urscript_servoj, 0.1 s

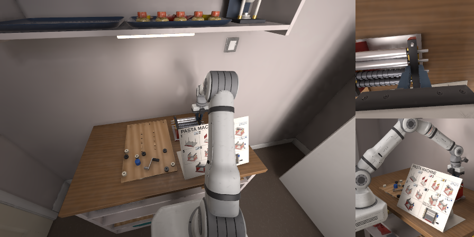R joints 13 43 85 0 52 -14, 659 -143 986, 0 0 -100, 2 -100 0, 17. Torso joints 569. Base. Camera 6 135 1608, 73 -14 -67, -18 -98 0
servoj([0.2336, 0.7508, 1.4796, -0.0014, 0.9148, -0.2481])
rq_move(216)
set_torso([0.569])
set_base([0.000, 0.000, 0.0000])

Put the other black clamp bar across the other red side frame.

rq_move(192)
set_base([0.000, 0.000, -0.0003])
